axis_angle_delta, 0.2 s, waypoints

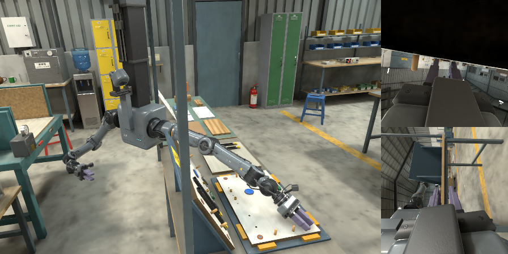R 380 -84 -26, 0 100 0, 20 0 -98, 24. L 141 1114 44, 11 87 -47, -99 13 0, 29. Base. Camera 1062 1237 821, -73 -57 -37, -60 80 -4

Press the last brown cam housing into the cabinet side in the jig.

left position: 0.0 0.0 0.0; gripper: 3.2
base: 0.0 0.0 0.0
